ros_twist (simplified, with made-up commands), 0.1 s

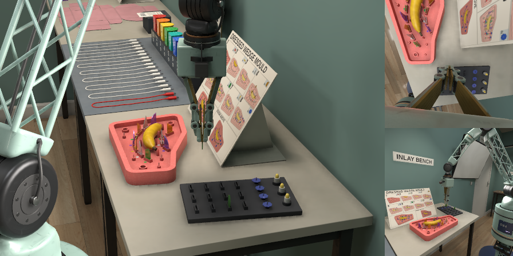R 465 -486 947, -2 0 -100, -31 -95 1, 1. Base. Camera -959 -50 1653, 87 -25 -42, -28 -96 0

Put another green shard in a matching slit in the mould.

twist: {linear: {x: 0.222, y: 0.044, z: 0.000}, angular: {x: 0.02, y: 0.02, z: -0.22}}
gripper: {position: 0.000}
cmd_vel: {linear: {x: 0.000, y: 0.000}, angular: {z: 0.00}}
